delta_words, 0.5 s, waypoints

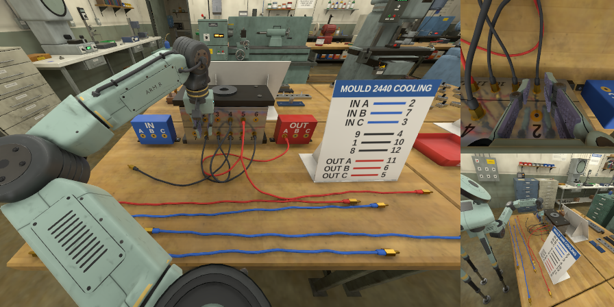R -95 309 480, -1 98 18, -100 0 -3, 26. Base. Head -14 41. Camera 405, 0 66 75, 100 0 0

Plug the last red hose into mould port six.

R left 49 up 49 near 58 tipnear 1 ccw 13 tipright 1 B500500500 E500499
